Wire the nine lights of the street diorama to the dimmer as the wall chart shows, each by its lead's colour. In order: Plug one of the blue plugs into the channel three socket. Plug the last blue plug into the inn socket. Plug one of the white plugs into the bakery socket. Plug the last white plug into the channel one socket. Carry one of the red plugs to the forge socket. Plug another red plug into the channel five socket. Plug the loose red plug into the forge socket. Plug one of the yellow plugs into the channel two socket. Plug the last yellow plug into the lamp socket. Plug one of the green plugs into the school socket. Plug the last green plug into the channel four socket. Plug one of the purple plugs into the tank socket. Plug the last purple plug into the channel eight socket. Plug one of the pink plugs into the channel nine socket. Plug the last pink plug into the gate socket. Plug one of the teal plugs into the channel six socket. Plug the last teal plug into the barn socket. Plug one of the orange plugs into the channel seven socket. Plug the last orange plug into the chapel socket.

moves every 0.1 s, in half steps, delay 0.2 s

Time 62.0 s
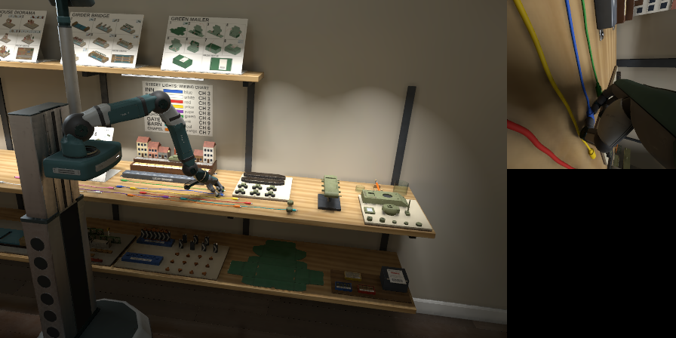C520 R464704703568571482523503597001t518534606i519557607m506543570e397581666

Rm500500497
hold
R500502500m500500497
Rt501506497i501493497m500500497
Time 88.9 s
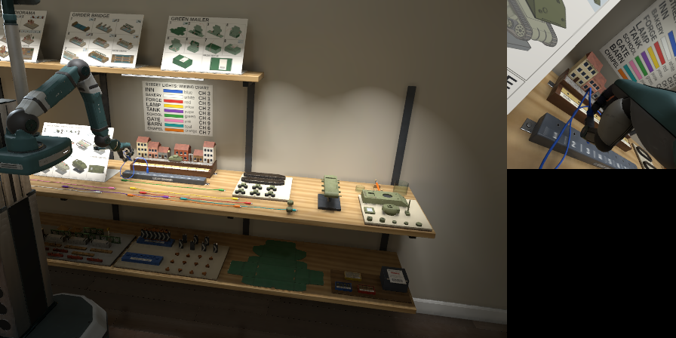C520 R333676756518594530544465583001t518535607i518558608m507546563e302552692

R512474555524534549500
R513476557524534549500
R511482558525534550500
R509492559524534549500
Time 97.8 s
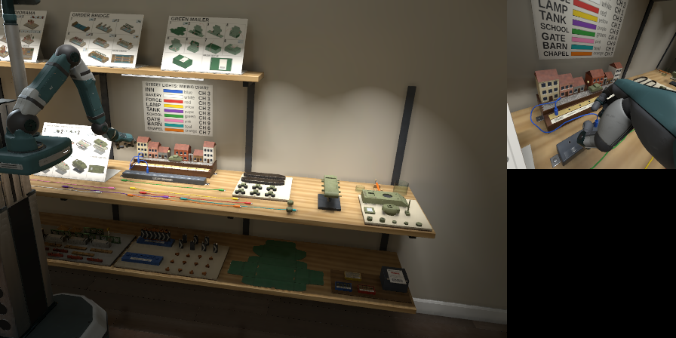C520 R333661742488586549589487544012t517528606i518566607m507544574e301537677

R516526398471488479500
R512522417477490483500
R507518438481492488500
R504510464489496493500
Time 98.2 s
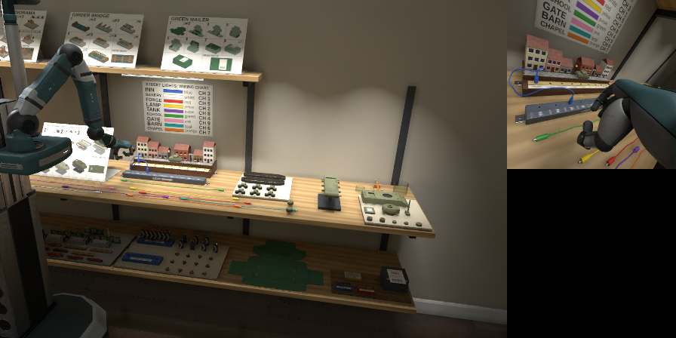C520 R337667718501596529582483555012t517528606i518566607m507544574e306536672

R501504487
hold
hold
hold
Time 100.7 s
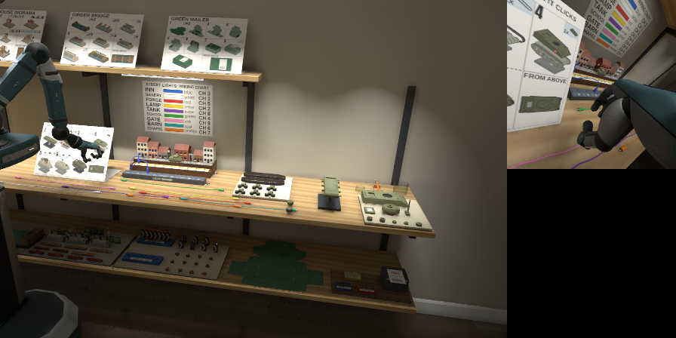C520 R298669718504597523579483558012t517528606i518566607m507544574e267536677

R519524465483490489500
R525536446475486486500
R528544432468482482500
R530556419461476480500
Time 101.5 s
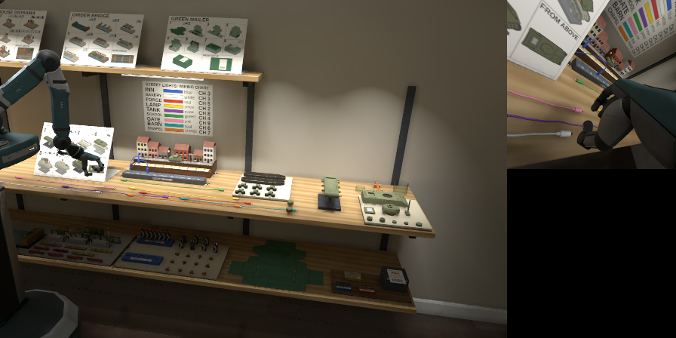C520 R308687694522597488560496580012t517528606i518566607m507544574e283548676

R502548489
R500528496
hold
hold
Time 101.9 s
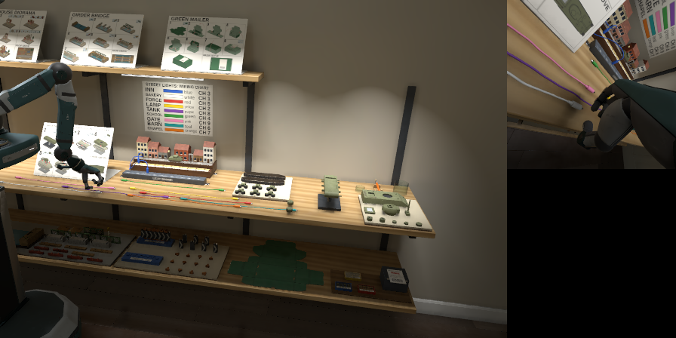C520 R308697689525595483557500582012t517528606i518566607m507544574e290558678

hold
R500500504498492494500
R499502509495484487500
R499504513492474479500
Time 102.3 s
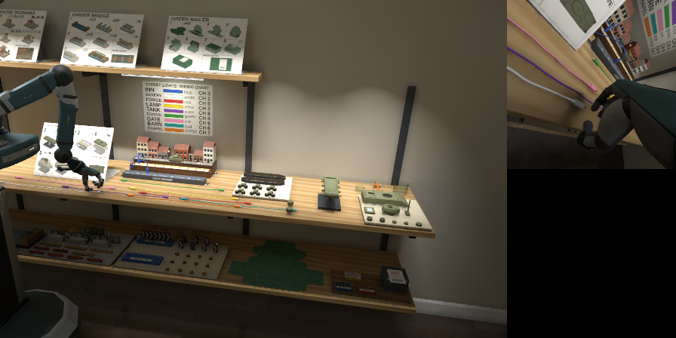C520 R309698690527595483555499583012t517528606i518566607m507544574e290559678

R498506518490468474500
R498508522488464468500
R498510522488464466500
R498518518489468470500
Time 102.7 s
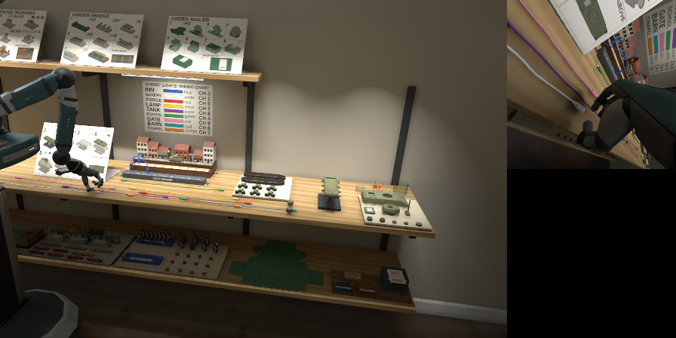C520 R309698693544588484539498592012t517527606i518566607m507544574e290565683

R499526513491476476500t500503500i500496500
R499530509495486487500
R497528503t500503500i500496500
R498516501t500503500i500495500
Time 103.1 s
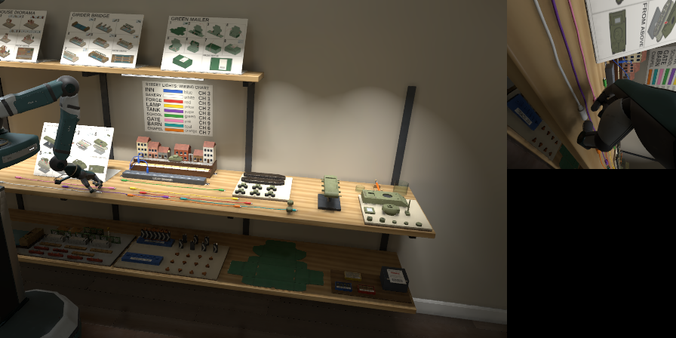C520 R310703696564576489518500598009t517529606i518564607m507544574e291575688

hold
R500502500500500500500t501503500i501495500
Ri501495500
Rt500503500
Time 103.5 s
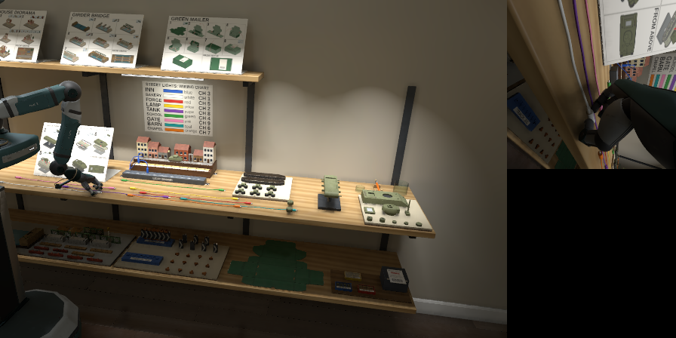C520 R310705697564576489517499598004t517532606i518560608m507544574e292577688

Rt500503500i500495500
Rt500500499i500499499
Rt501502498i501496498m500500498
Rt501505497i501494497m500500497
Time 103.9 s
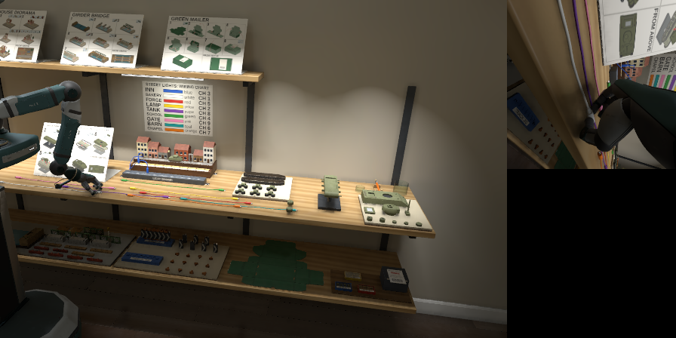C520 R309705697565576489517499598001t517534607i518558608m507544574e292577688

R499502498499498496500
R499502498494486479500m500500497
R499504498488476462500m500500497
R499504498491482469500m500500497
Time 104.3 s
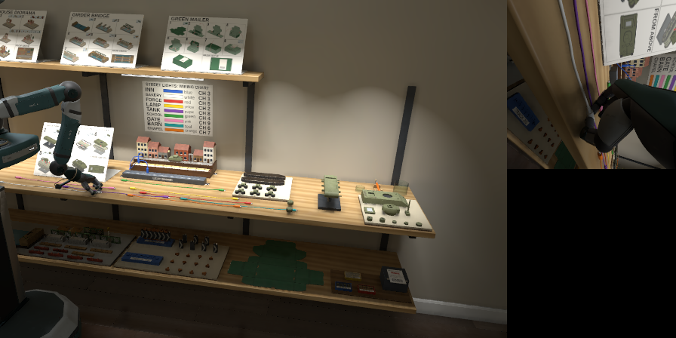C520 R310705697567574490515499599001t518534606i518557607m507544571e292579689

R499502498495492487500m500500497
hold
Rm500500497
Rt501507497i502492496m500500497
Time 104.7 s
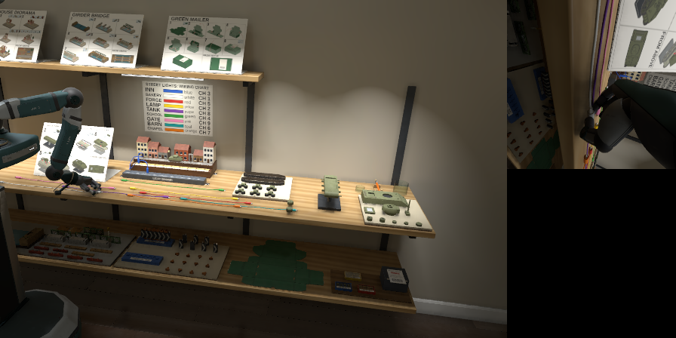C520 R310704697579561494505503600001t518534606i518558608m507544568e292585690

Rt501513494i502487493m500501498
R499500498t502518490i504483489m500501498
R497490497i502483489
R496482495499500503500
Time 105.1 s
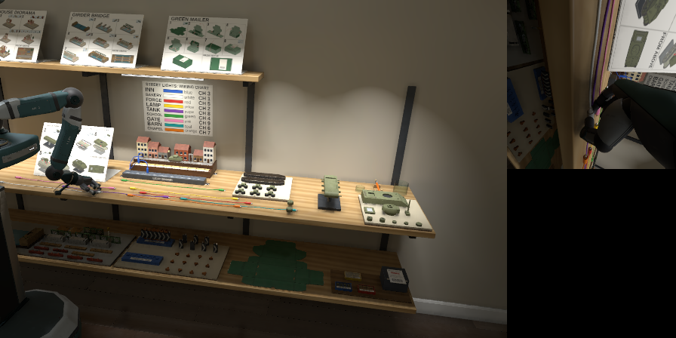C520 R311703697580560495505502600000t517535606i523556608m507544564e292584690

R511456502504506505500t503516491i502483490m500500499
R525442506510512509500t503513493i503487492m500501498
R547446511521524518500t502509495i502491495
R565456514531534525500
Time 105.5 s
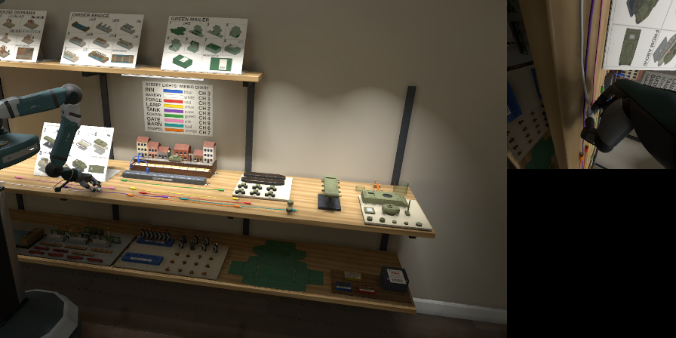C520 R312695698577564493509499600001t517535607i518557609m507545563e291574688

R578462516536540529500
R580464513538540529500
R581468511538542529500i502490494m500499501
R583470510538542529500i501491495
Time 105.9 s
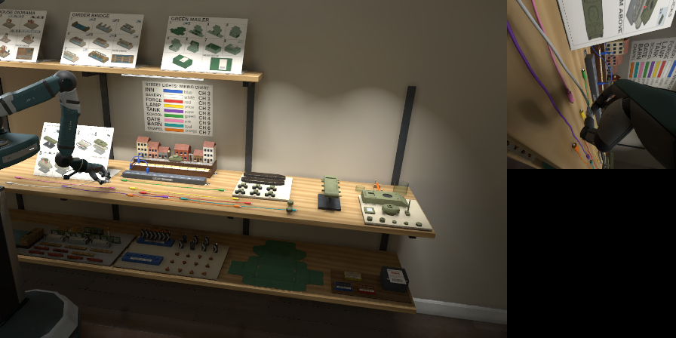C520 R325689700563578492534482592002t518535607i519557609m507546562e291561679

R584472507540542528500i501490494
R585472505541542525500t501511494i501489493
R584474501541542523500t502514493i503487492
R585476499541540523500t502515492i503486491
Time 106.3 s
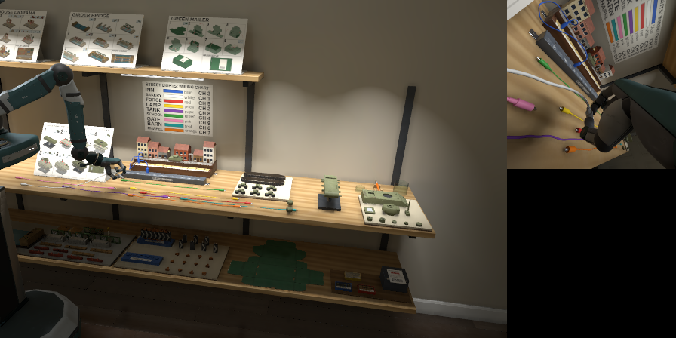C520 R344682703541591503568467566001t518534607i519557608m507545563e292556672

R586476496542542523500t502517490i502484489
R584476497542542523500t502519488i504483488
R582476497544540522500
R584478501544540522500
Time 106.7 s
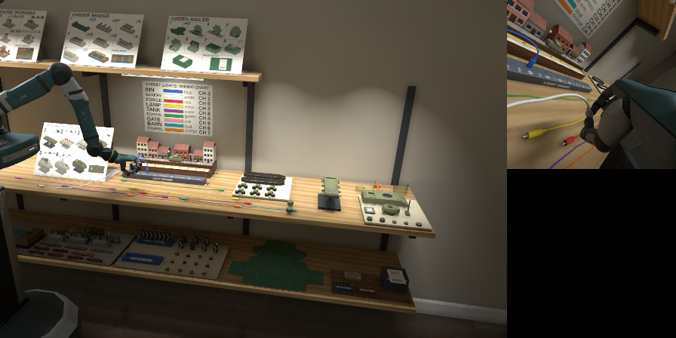C520 R359678703530594519587465535001t518534607i519557608m507545563e294556667

R581478506544538522500
R579476518546538519500
R570472540548534521500
R558474566546528521500
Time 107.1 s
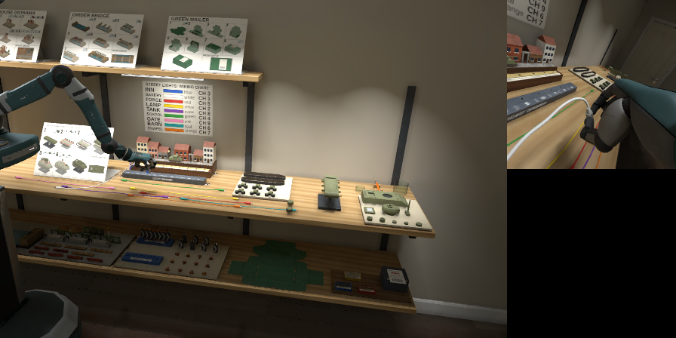C520 R379672707523587544597478494001t517534607i518557608m507545563e297559665

R528476594537516518500
R497480612526504512500
R469484618515492505500
R447490617507484502500
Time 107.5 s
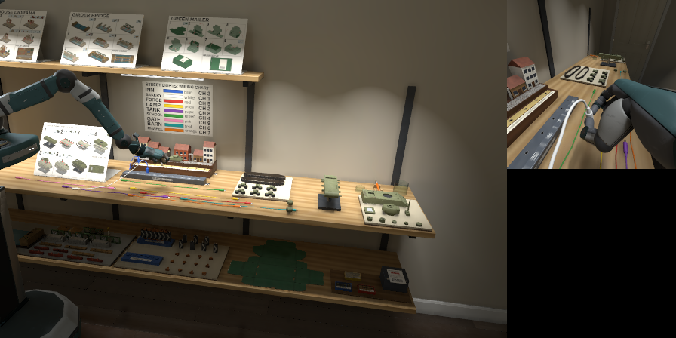C520 R386667723519576562597494477001t517534607i518557608m507545563e297563671

R435492613503480501500
R430494611500480500500
R425494609500480500500t502517490i503484490
R420500606500480500500t502516491i503486491
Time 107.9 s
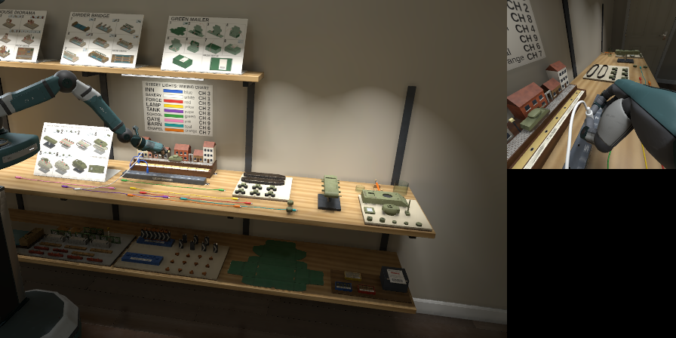C520 R375665748511573568599497488001t517534607i518557608m507545563e291564681

R417504603500480500500t502515491
R418514601500480500500
R430540588500482500500t501512493i502489493m500501499
R445566571500486500500t501510495i502491495
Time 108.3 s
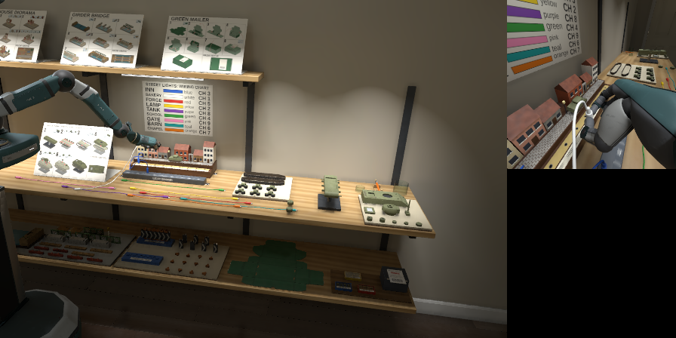C520 R358665770500573568600497503001t517534607i518557609m507545563e284567691

R469580548502492499500
R488580526t502512493i503489493
R496564508t502514492i502487492m500499501
R500544500t502515491i501486490
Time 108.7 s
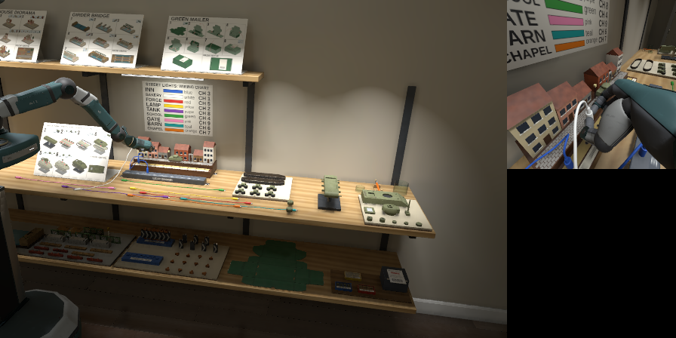C520 R348680783494573568599497512002t517534607i519557609m507546562e284581698

R499524498500500500500t502513493i497487491
Rt503509496i499490494m500500499
Rt503509496i501491495
hold
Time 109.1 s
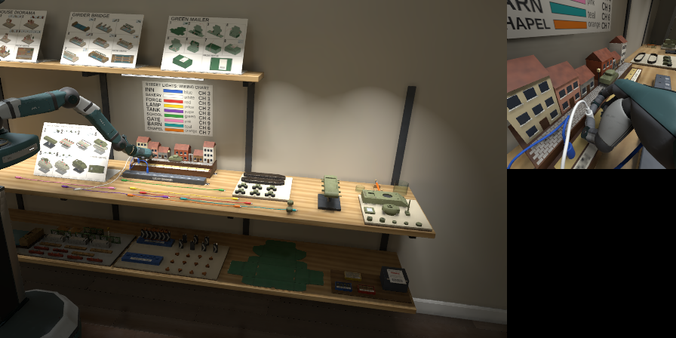C520 R348688784494573568599497512001t516534606i519557609m507545563e284586699

hold
hold
R500502500503502501500
R500504500507504502500
